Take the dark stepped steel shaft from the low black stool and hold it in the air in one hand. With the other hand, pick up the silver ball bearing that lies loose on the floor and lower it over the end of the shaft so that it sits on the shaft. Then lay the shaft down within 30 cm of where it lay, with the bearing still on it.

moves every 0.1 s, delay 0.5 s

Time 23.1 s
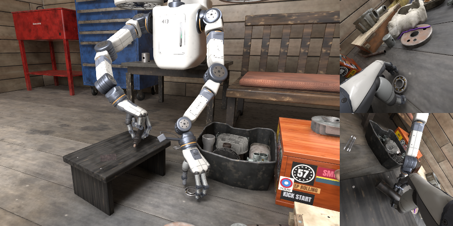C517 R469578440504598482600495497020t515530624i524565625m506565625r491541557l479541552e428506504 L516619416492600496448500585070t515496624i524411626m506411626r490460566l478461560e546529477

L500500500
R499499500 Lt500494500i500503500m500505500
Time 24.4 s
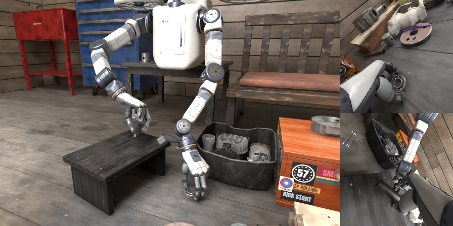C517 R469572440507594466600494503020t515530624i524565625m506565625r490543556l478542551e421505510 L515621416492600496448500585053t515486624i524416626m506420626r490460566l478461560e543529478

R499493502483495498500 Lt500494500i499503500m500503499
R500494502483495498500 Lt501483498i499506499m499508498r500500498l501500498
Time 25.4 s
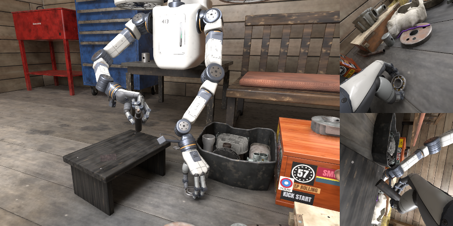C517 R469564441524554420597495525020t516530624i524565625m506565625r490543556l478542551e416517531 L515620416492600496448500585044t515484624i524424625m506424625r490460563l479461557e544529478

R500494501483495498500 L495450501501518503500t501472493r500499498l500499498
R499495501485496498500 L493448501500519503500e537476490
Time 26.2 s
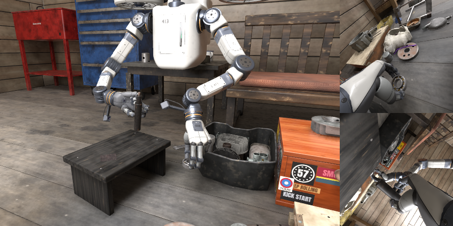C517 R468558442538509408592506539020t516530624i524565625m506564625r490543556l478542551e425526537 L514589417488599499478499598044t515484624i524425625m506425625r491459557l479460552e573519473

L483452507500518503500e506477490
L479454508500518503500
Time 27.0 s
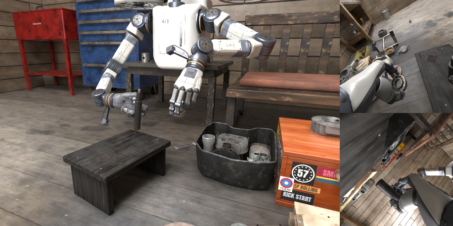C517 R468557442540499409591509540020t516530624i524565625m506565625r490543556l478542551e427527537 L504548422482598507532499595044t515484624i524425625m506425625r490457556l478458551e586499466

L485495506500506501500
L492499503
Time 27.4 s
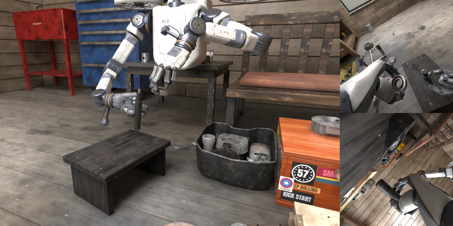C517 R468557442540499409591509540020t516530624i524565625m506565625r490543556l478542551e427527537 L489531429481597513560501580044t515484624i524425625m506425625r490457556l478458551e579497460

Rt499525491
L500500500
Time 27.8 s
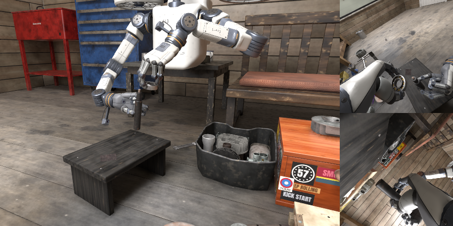C517 R468557442540499409591509540020t516530624i524565625m506565625r490543556l478542551e427527537 L482529433481597515568502573044t515484624i524425625m506425625r490457556l478458551e574498458

L489498508501500500500
L485499510501500499500
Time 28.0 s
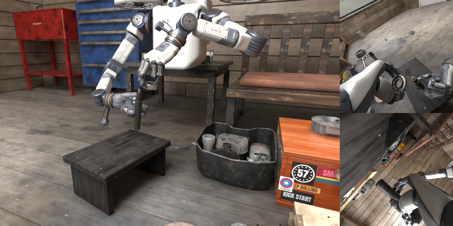C517 R468557442540499409591509540020t516530624i524565625m506565625r490543556l478542551e427527537 L482528433481597515568502573044t515484624i524425625m506425625r490457556l478458551e574498458

L483502511501500499500
L484506511501501499500
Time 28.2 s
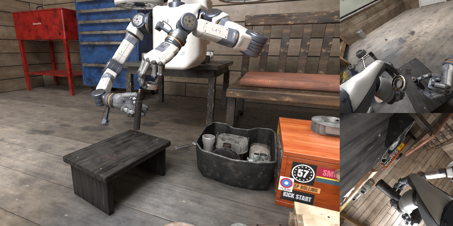C517 R468557442540499409591509540020t515530624i524565625m506565625r490543556l478542551e427527537 L482528433481597515568502573044t515484624i524425625m506425625r490457556l478458551e574498458

L488509509
L493510506
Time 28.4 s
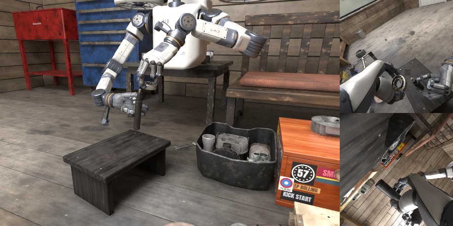C517 R468557442540499409591509540020t515530624i524565625m506565625r490543556l478542551e427527537 L481528434481597515568502573044t515484624i524425625m506425625r490457556l478458551e573498457

L497508503
L499505501
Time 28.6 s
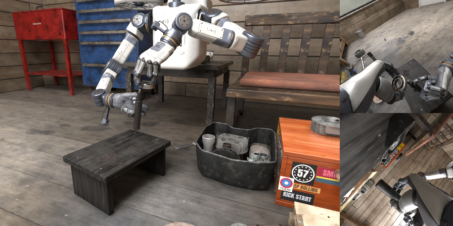C517 R468557442540499409591509540020t515530624i524565625m506565625r490543556l478542551e427527537 L478528436482597516568501573044t515484624i524425625m506425625r490457556l478458551e570499456

hold
hold
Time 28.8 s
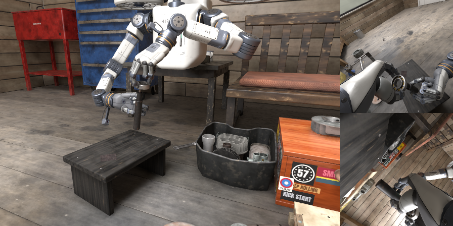C517 R468557442540499409591509540020t515530624i524565625m506565625r490543556l478542551e427527537 L474529438483597517569500573044t515484624i524425625m506425625r490457556l478458551e566500456

L500500500
hold
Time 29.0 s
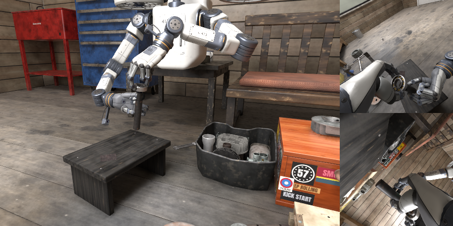C517 R468557442540499409591509540020t515530624i524565625m506565625r490543556l478542551e427527537 L473531439483597517569500572044t515484624i524425625m506425625r490457556l478458551e565501456

hold
L501500500
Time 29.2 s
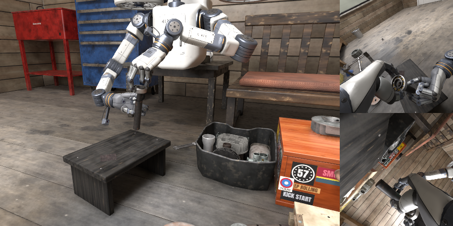C517 R468557442540499409591509540020t515530624i524565625m506565625r490543556l478542551e427527537 L472533440483597517569500572044t515484624i524425625m506425625r490457556l478458551e565502456

hold
L501502501
L500504501t500472493
hold
L500501500
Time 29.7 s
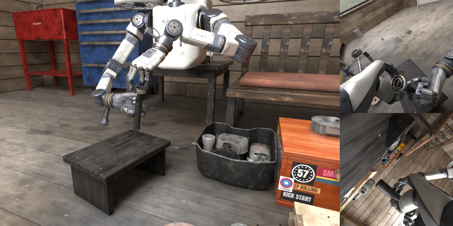C517 R468557442540499409591509540020t515530624i524565625m506565625r490543556l478542551e427527537 L472533440483597517569500572044t515484624i524425625m506425625r490457556l478458551e565502456

hold
hold
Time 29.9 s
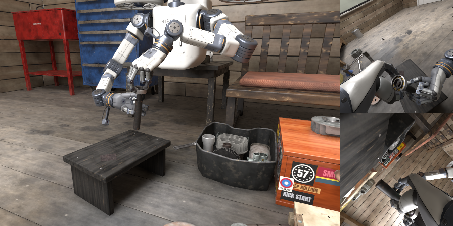C517 R468557442540499409591509540020t515530624i524565625m506565625r490543556l478542551e427527537 L472533440483597517569500573044t515484624i524425625m506425625r490457556l478458551e565502456

L500502500
L499505501
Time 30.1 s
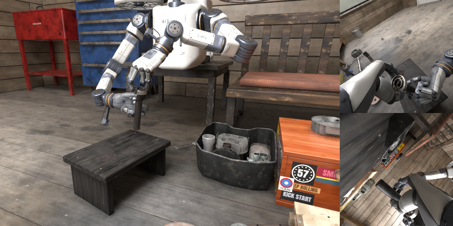C517 R468557442540499409591509540020t515530624i524565625m506565625r490543556l478542551e427527537 L472534440483597517569500572044t515484624i524425625m506424625r490457556l478458551e565503457

L499508501t503472493e499500500
L499510501
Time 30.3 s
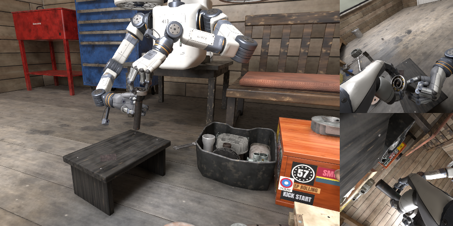C517 R468557442540499409591509540020t515530624i524565625m506565625r490543556l478542551e427527537 L472534440483597517569500572044t513484624i524425625m506424625r490457556l478458551e565503457

L499510501
L499508502
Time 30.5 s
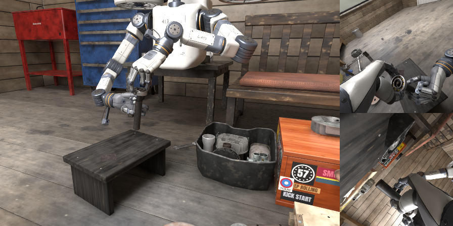C517 R468557442540499409591509540020t515530624i524565625m506565625r490543556l478542551e427527537 L472535440483597517569500572044t513484624i524425625m506424625r490457556l478458551e565503457

L499505501
L499503500
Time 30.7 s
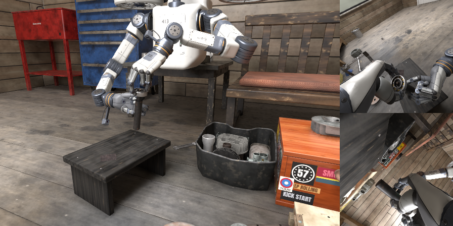C517 R468557442540499409591509540020t515530624i524565625m506565625r490543556l478542551e427527537 L472536440483597517569500573044t513484624i524425625m506424625r490457556l478458551e565503457

L500501500500500499500
hold
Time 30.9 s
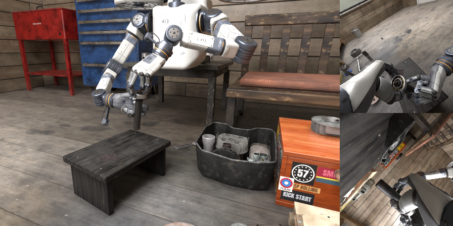C517 R468557442540499409591509540020t515530624i524565625m506565625r490543556l478542551e427527537 L472538441483597517569500572044t514484624i524425625m506424625r490457556l478458551e565503457

L500500500
hold
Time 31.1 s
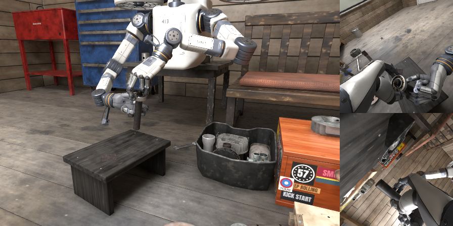C517 R468557442540499409591509540020t515530624i524565625m506565625r490543556l478542551e427527537 L472539441483597517569500572044t514484624i524425625m506424625r490457556l478458551e565504458

Lt502479496i499511498m500511497
Lt501493499i500504499m500504499
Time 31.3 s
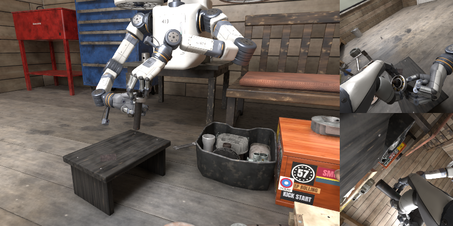C517 R468557442540499409591509540020t515530624i524565625m506565625r490543556l478542551e427527537 L471541441483597517569500573044t514484624i524425625m506424625r490457556l478458551e565505458

Rt500524492i498487496 Lt500501500i500499500m500499500
Lt500503500i500497500m500497500
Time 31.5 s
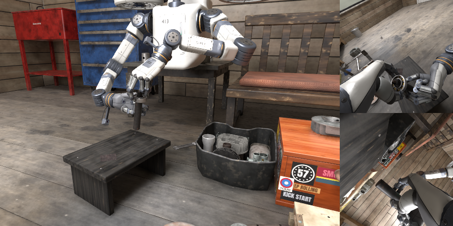C517 R468557442540499409591509540020t515530624i524565625m506565625r490543556l478542551e427527537 L472541441483597517569499573044t514484624i524425625m506424625r490457556l478458551e565505458

Lt500504500i500495500m500495500
Lt500509500i500489500m500489500r500502504l501502502
Lt501507500i500492500m500492500l500501503
Lt501503500m500496500r500502507l500502505
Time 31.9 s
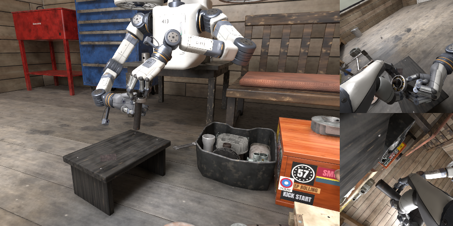C517 R468557442540499409591509540020t515530624i524565625m506565625r490543556l478542551e427527537 L471541441483597517569499573046t514485624i524424625m506424625r490457556l478458551e565505458

Lr500500504l500500504
Lr500500502
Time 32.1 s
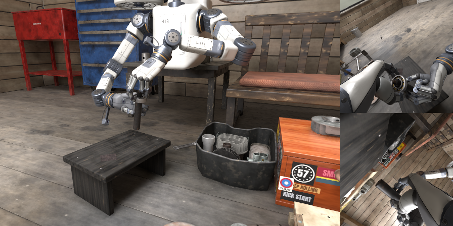C517 R468557442540499409591509540020t515530624i524564625m506565625r490543556l478542551e427527537 L471541441483597517569499573049t514486624i524423625m506423625r490457556l478458551e565505458

Lr500500502l501500502
Ll500500502
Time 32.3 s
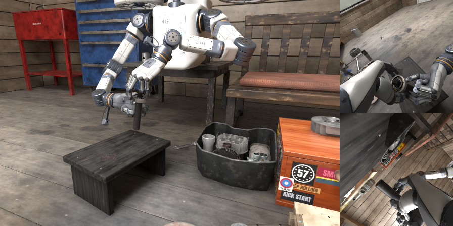C517 R468557442540499409591509540020t515529624i524564625m506565625r490543556l478542551e427527537 L471541441483597517569499573057t514490624i524418625m506418625r490457557l478459552e565505458

Lr500500502
Lr500500502l500500501
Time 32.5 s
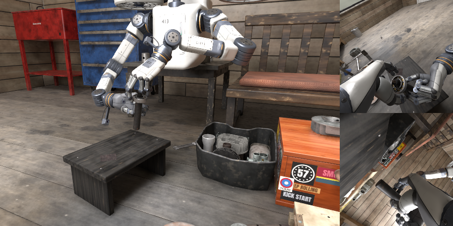C517 R468557442540499409591509540020t515529624i524564625m506565625r490543556l478542551e427527537 L471541441483597517569499573065t515494624i524414625m506413625r490459560l478460554e565505458

hold
L501496500r500501501
L502492499l501501501
L508484497
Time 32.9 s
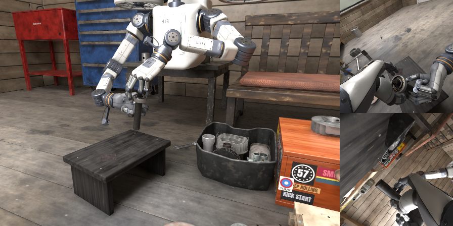C517 R468557442540499409591509540020t515529624i524564625m506565625r490543556l478542551e427527537 L471541441483597517569499573065t515493624i524414625m506414625r490459564l478460558e565505458

L516477494
R500500500502501500500 L526475491500500501500
R501501501505502500500 L535479490
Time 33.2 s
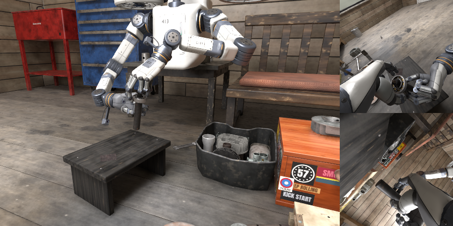C517 R468557442540499409591509540020t515529624i524564625m506565625r490543556l478542551e427527537 L472541441483597517569499573065t515493624i524414625m506414625r490459566l478460559e565505458

R501504502510503501500 L542485490
R501505502514505502500 L546491489
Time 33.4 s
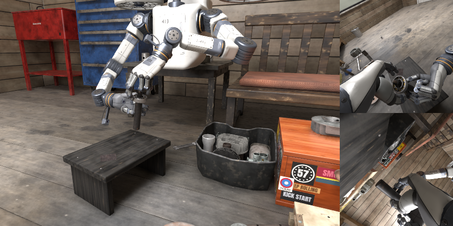C517 R468557442540499409591509540020t515529624i524564625m506565625r490543556l478542551e427527537 L472539441483597517569499573065t515493624i524414625m506414625r490460566l478460559e565504457

R501506502515506502500 L547495489
R502506502516506502500 L547498489
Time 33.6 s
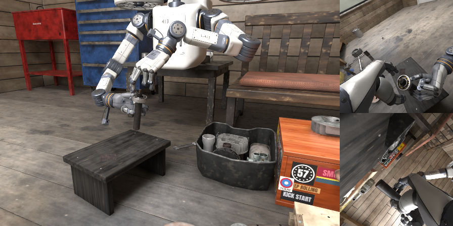C517 R468557442540500408591509540020t515529624i524564625m506565625r490543556l478542551e427527537 L477533439483597517569499573065t515493624i524414625m506414625r490460566l479461560e568501457

R501507501517506502500 L545500490500499500500
R501506501517507502500 L542501490
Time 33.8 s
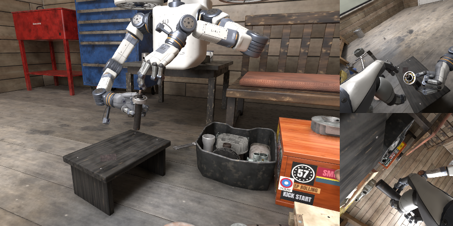C517 R468558442539504408592507539020t515529624i524564625m506565625r490543556l478542551e426527537 L485529437483597517569500573065t515493624i524414625m506414625r490460566l479461560e575498458

R501506501517507502500 L533502492
R501506501517506502500 L521501495
